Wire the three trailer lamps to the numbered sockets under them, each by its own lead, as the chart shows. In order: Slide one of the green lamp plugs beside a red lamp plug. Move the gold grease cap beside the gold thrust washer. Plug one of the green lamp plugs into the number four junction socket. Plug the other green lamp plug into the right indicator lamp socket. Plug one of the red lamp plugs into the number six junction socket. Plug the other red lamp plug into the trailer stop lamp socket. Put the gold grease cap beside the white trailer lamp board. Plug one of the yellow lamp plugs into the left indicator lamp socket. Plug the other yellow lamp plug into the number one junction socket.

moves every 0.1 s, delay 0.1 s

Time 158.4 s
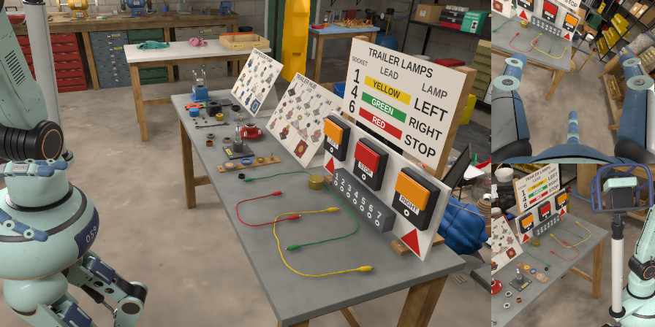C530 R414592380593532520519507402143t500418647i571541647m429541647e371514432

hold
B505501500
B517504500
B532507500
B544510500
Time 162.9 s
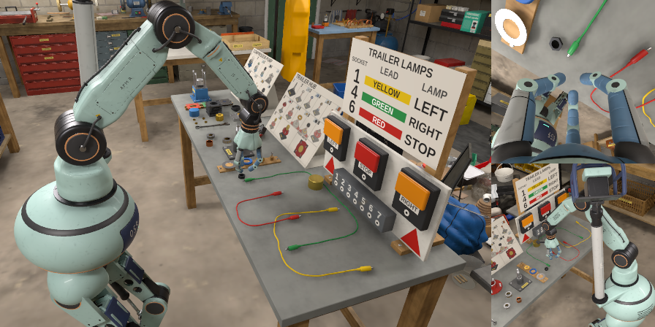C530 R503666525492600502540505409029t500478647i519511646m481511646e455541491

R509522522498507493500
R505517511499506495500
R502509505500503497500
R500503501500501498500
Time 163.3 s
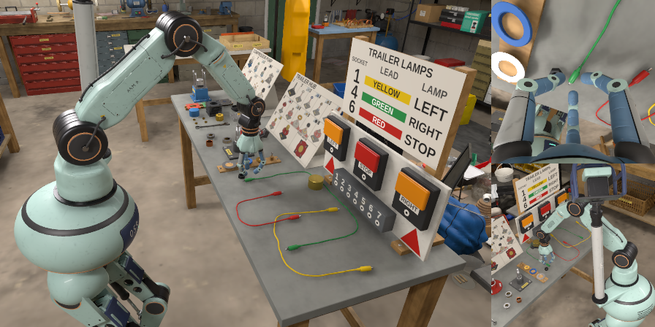C530 R505673531499600500533500406029t500478647i520511647m481511647e457546497

hold
hold
hold
R501502499500499500500
R502504498
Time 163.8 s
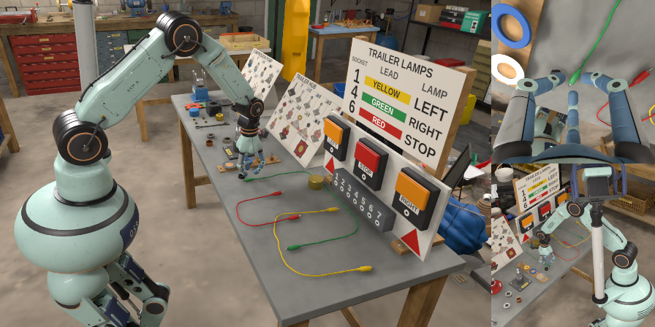C530 R506673531500600500533500406029t500478647i520511647m481511647e457545497

R502505497500498501500
R502506498
R501506499
R500506499
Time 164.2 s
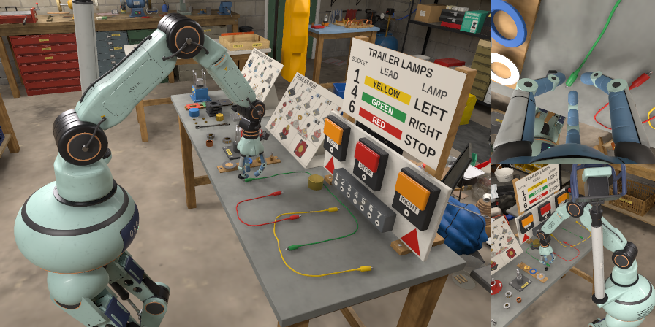C530 R506676530499600500535500406029t500478647i520511647m481511647e459547497

R500505499
R501505499
R501505499
R501506500
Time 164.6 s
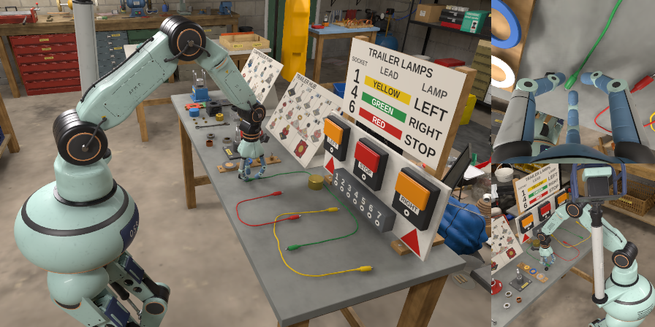C530 R507678530499600500535500406029t500478647i520511647m481511647e460549497

R501506500
R501506500
R500506500
R500505500
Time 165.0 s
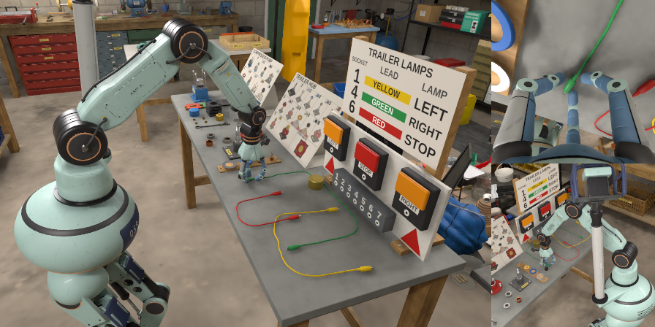C530 R507681530499600500535500406029t500478647i520511647m481511647e461550498

R500500500
hold
hold
hold
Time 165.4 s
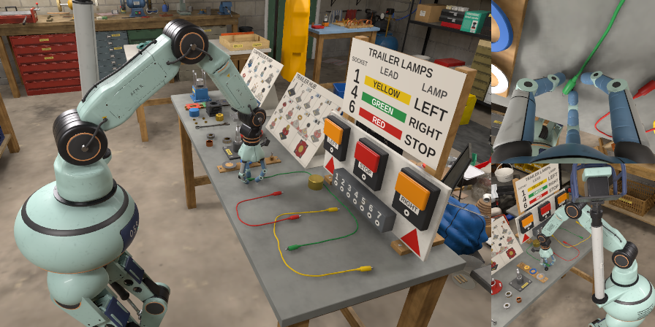C530 R507681530499600500535500406030t500478647i520511646m480511646e461550498

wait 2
Rt500502500i499499500m500499500
R500501500t500505500i496498500m504498500
Rt500505500
Rt500505500i496498500m504498500
R500502500t500505500i496497500m504498500
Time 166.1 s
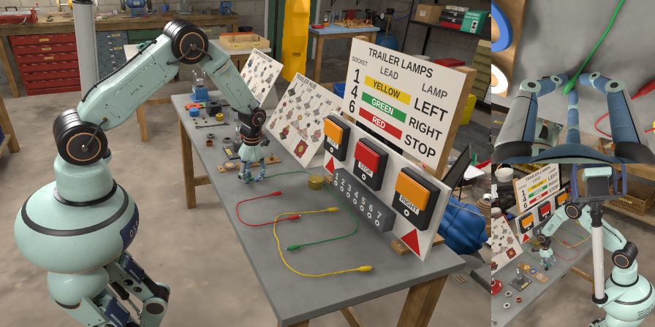C530 R507681530499600500535500406022t500483647i516510646m483510646e461550498

Rt500505500i496497500m504497500
Rt500501500i496497500m504497500
R500502500t500501500i499500500m501499500
R500502499500498500500t500506497i495497497m505496497
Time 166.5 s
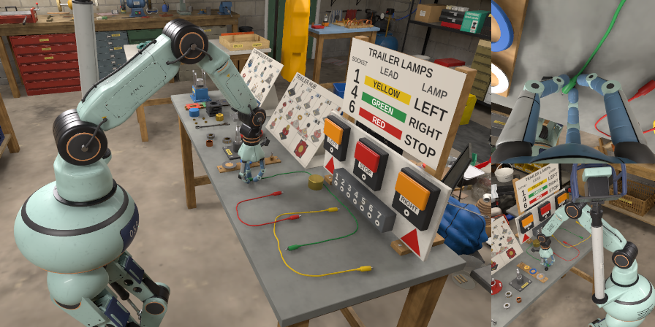C530 R507681530499600500535500406017t500484647i513508647m485509647e461550498

R499500494500491499500t500507497i494496497m506496497
R497498488500482499500
R496497483500475500500i496497498
R497498479499471500500
